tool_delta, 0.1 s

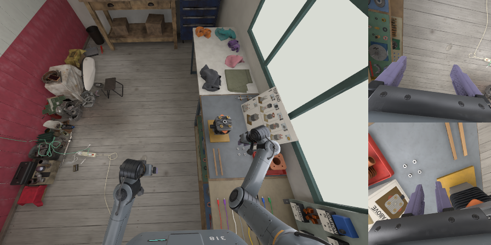R 386 803 201, 0 100 0, -99 0 17, 26. L -203 719 26, 0 100 0, -100 0 -3, 94. Base. Head -2 66. Camera 1008, 0 92 40, 100 0 0

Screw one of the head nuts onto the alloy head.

R515477554500500490499 L500500500 B500500500
